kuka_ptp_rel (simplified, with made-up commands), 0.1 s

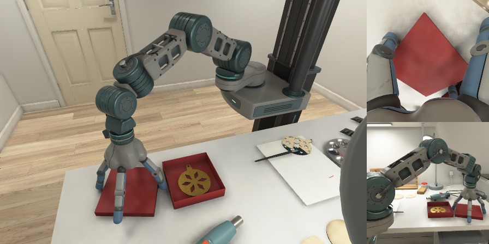R joints -28 -2 55 63 -10 55 -125, 648 374 781, 4 13 -99, -96 30 0, 160, tips 0 -93 158, 124 0 138, 0 93 158, -124 0 138. Torso joints 512. Camera 604 783 1287, -22 -77 -59, -96 28 -1

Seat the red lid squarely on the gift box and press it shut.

GRIP(144.7)
SET_thumb({thumb_x 0.0, thumb_y 5.0, thumb_z 0.0})
SET_middle({middle_x 0.0, middle_y -5.0, middle_z 0.0})
